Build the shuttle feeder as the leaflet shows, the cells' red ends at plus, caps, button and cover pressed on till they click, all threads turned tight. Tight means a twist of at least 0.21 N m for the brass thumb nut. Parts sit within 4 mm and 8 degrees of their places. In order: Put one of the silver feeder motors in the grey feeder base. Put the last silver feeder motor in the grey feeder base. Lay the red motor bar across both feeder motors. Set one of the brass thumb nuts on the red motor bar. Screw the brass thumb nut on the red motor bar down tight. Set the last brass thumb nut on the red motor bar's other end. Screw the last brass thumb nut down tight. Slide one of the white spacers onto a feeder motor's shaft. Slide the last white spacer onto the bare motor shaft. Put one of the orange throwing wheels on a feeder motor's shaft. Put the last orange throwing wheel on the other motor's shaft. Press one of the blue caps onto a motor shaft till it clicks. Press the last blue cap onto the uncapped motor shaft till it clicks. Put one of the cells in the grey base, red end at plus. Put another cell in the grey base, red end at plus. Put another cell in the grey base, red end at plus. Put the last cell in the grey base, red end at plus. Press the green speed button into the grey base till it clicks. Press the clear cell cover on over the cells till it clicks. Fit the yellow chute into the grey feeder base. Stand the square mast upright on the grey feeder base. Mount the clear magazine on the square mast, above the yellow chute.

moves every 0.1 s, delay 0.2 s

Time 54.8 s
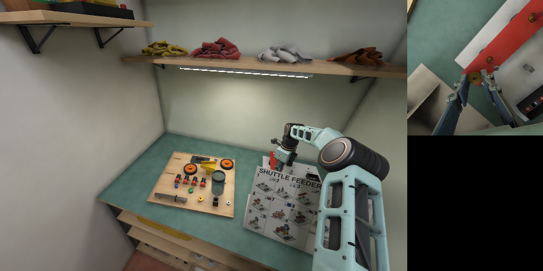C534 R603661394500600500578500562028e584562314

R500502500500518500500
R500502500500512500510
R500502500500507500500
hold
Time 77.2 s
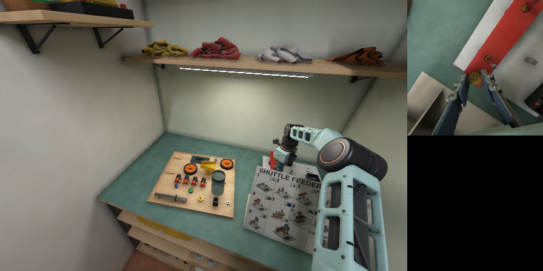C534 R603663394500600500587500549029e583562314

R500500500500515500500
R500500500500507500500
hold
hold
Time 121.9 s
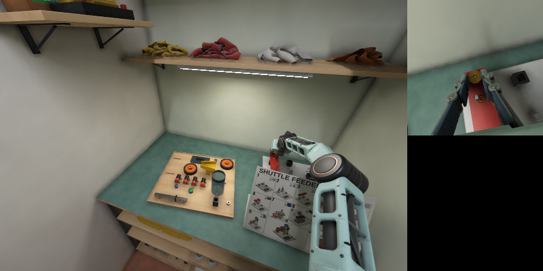C534 R618662440524577560593499464027e587578317

hold
hold
R500499501501500500510
R500499501501500500509
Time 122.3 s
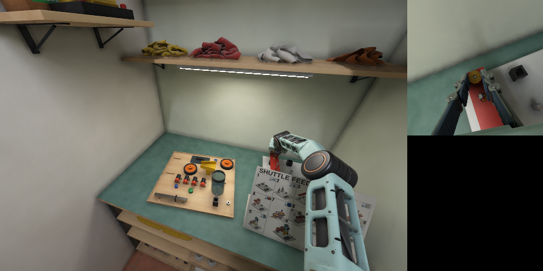C534 R618662440529577556589499455027e582577320

hold
R500501500
R500501500500499500500
R500501500500495500500
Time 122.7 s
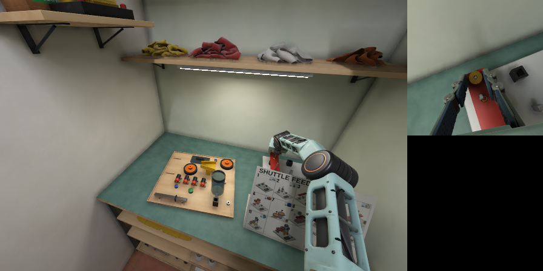C534 R618662441529577557589500455036e582577320

R501501499500491500500
R502501499500487500500
R502501499500483500500
R502500499500481500500
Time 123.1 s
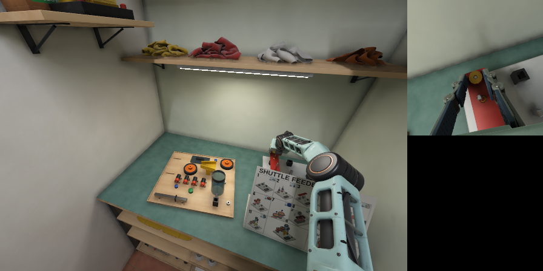C534 R618662440524577560593500463036e585578318

R503499499500482501500
R502500500500485501500
R502501500500489500500
R501500500501494500500
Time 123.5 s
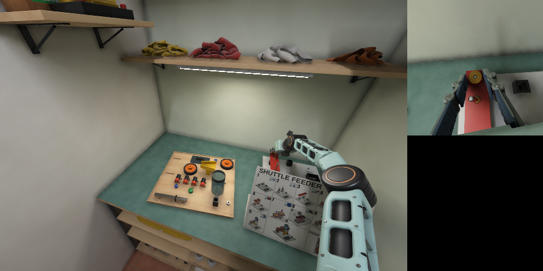C534 R619662440507577563599500488036e594585313

R500500500501498500464
hold
hold
hold
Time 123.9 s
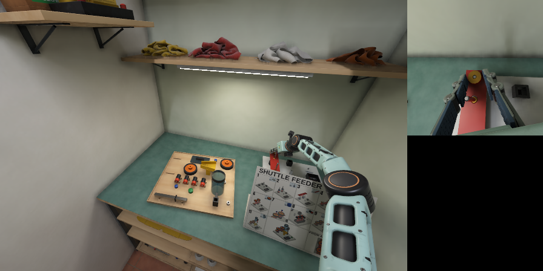C534 R619662440502577564600500496032e596589312

hold
hold
hold
R500500501500504500500
R499500501500509500500
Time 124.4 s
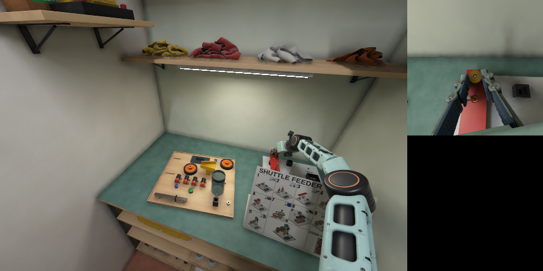C534 R619662440503577564600500496027e596589312

R498500502500514500500
R498500502500517501500
R498500502500518501500
R499500502500518500500
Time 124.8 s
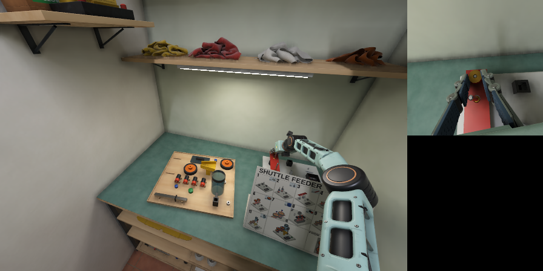C534 R619662440511577563599499483027e594583314

R499499502501515500500
R500499502501510501500
R500499502501505501500
R501499502501502500500
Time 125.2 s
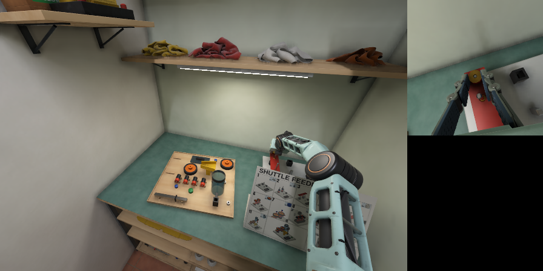C534 R618662440527577558591499459027e584577319

hold
hold
R501499502500500500510
R501499502500500500509
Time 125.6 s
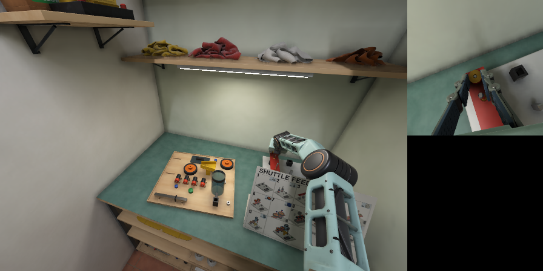C534 R618662440529577557589500455027e582576320

hold
hold
hold
R500501499500496500500
R501501499500490500500
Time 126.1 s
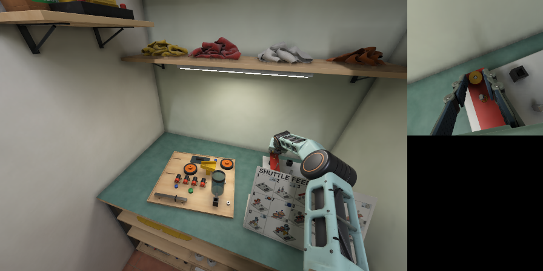C534 R618662441529577557589500455036e581577320

R503501499500486500500
R502500500500483500500
R501500500500482500500
R503500499500482501500
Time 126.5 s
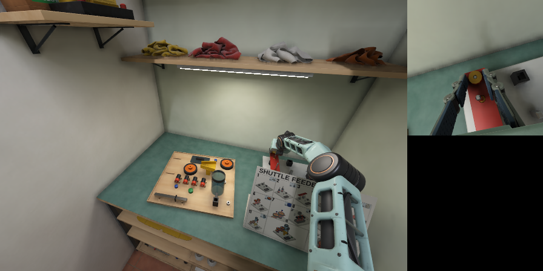C534 R618662440522577560594499466036e587578317

R503500499501485501500
R502500499501489500500
R500500500500494500500
R500501500500498500464
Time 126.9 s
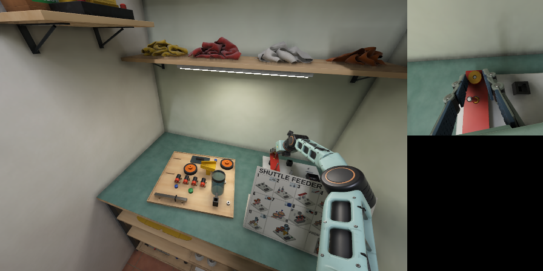C534 R619662440506577564600500491036e595586313

hold
hold
R500499500
hold
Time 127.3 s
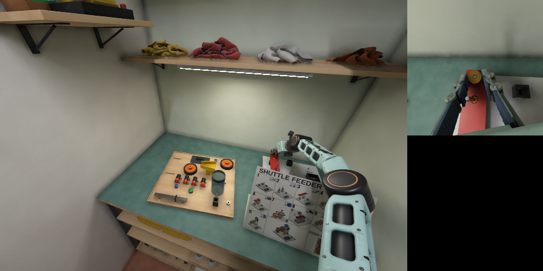C534 R619662440502577564600500496029e596589313

hold
R500499500500500500500
R500499500500504500500
R499499501500509500500
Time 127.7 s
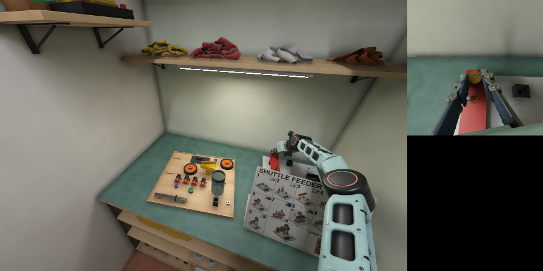C534 R619662440503577564600500496028e596588313

R498499501500514500500e491484504
R498499501500517500500
R498499501500518501500
R498499502500517501500
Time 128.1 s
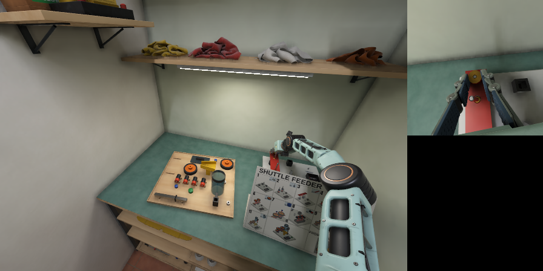C534 R619662440514577562598499479027e593583314

R498499502501514500500
R499499502501511500500
hold
R500498501
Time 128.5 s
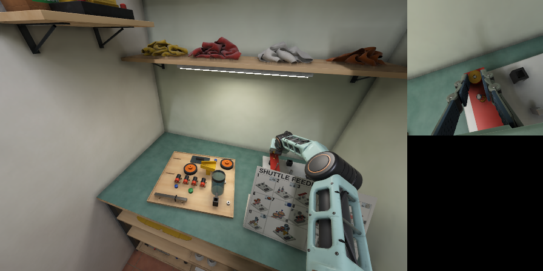C534 R618662440528577558591499458027e584577319

R500498501501501500500
hold
hold
R500498501500501501510
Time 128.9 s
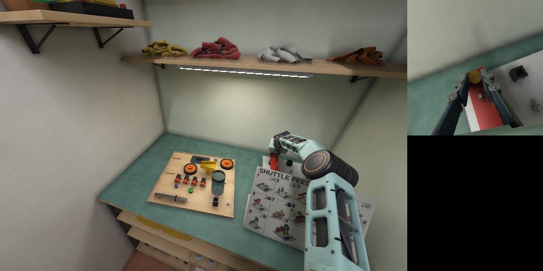C534 R618662440529577557589499455027e582577320

R500498501500501501509
R500498501501501500500
hold
R500502500500499500500
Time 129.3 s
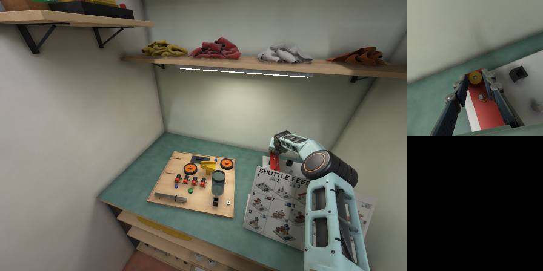C534 R618661441529577557589500455036e582577320

R501501500500495500500
R501501499500491500500
R501501499500486500500
R502501499500483500500
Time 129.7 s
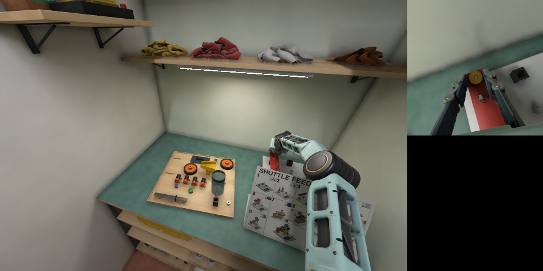C534 R618662441527577559591499459036e583577319

R503501499500482501500
R502500499500482501500
R502500499500485500500
R502500500500489500500
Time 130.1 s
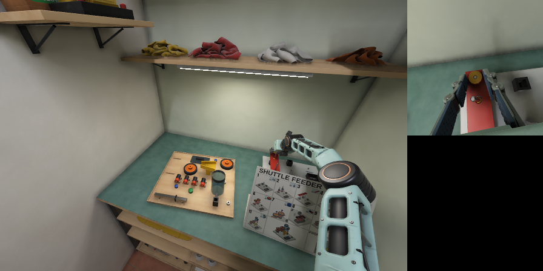C534 R619662440511577563598500483036e592582314

R501500500500494500500
R500501500500498500464
hold
hold
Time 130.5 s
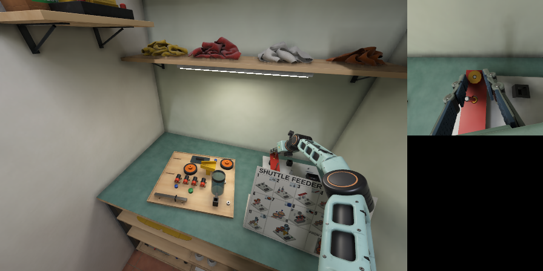C534 R619662440503577564600500496036e595589313

hold
hold
hold
hold
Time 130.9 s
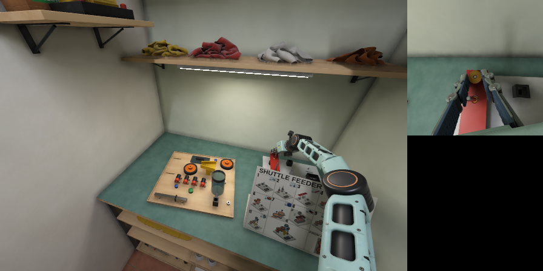C534 R619662440503577564600500496028e596589313

R500500500500504501500
R499500500500509501500
R498500501500514500500
R498500502500517500500
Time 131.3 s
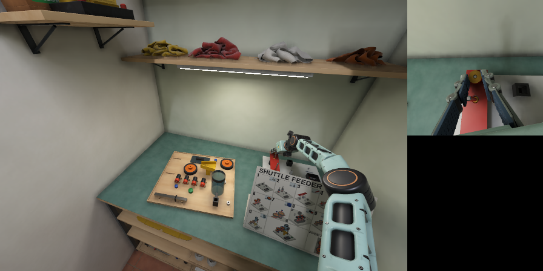C534 R619662440506577564600500491028e595587313

R498500502500518501500
R499500502501517501500
R499500501501515500500
R499500501500511500500
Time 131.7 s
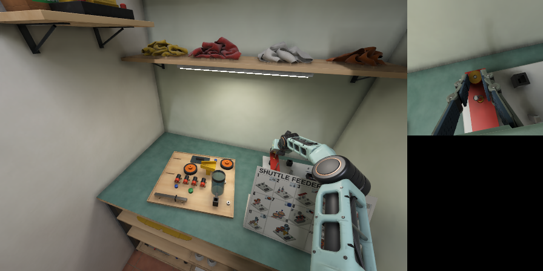C534 R618662440521577560594499467027e588579316

R499500501500507501500
hold
hold
hold
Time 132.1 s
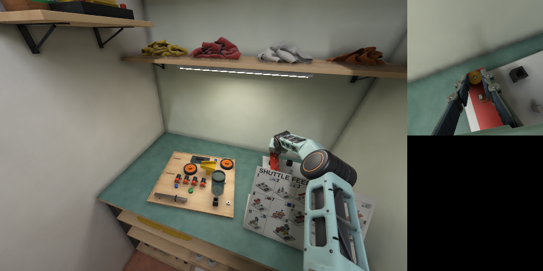C534 R618662441529577557589499455027e581577320

hold
hold
R498500501
hold
hold
R498500501500500501510
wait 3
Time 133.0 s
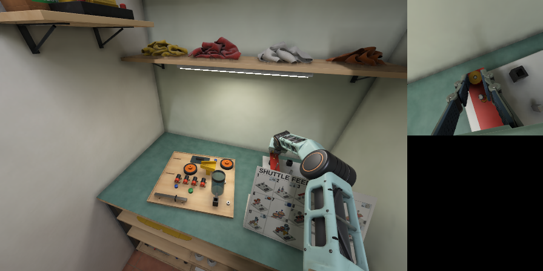C534 R618662441529577557589500455031e581577320

hold
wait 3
R501500499
hold
hold
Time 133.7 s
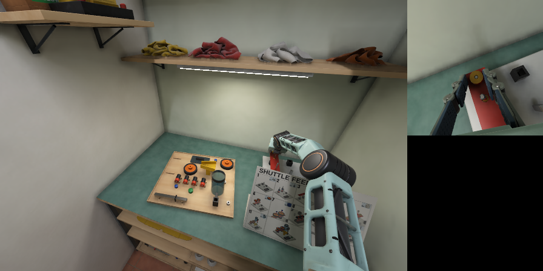C534 R618662441529577557589500455037e581577320

hold
R500492500e503496497
R500482500e503491496
R498469499e501481493
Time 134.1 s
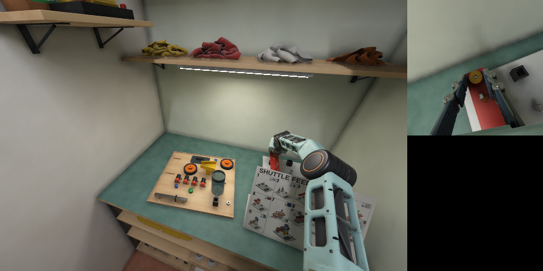C534 R618662441529577557589500455037e581577320

R492462497500501500500e498473492
R482457493500503500500
R472458488499504500500
R463465482498506501500
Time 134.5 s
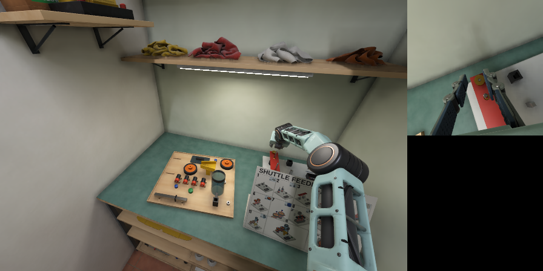C534 R615648440530577557589500454037e582569318

R458472478498508501500
R456481474498509501500
R454486471498509501497
R456491469498510501497e471472489
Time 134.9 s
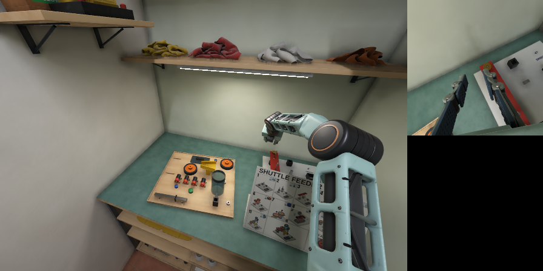C534 R599633432534578553584500445037e572550313

R455494468497510501500
R456497467497511501500
R456498464498511502500
R458500463498511502500
